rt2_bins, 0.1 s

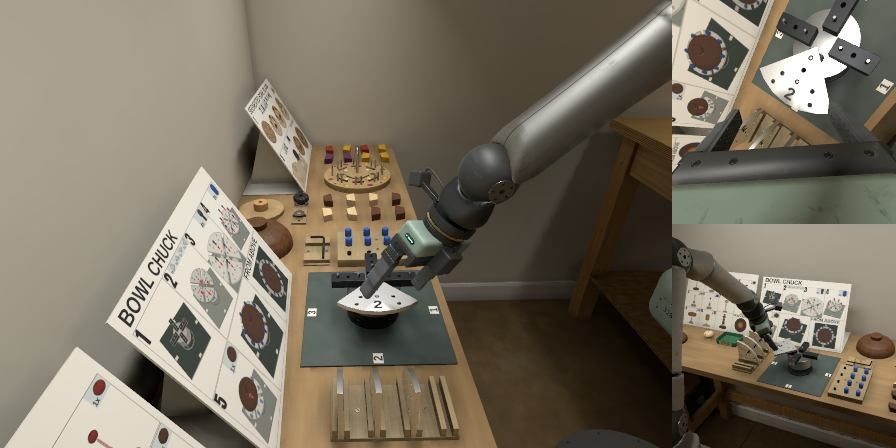R 631 21 146, 48 -12 -87, -76 -56 -34, 107. Base. Camera 715 540 556, 1 -87 -50, -100 0 -2

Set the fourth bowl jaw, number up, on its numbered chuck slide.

0 119 141 127 160 110 104 0 128 128 128
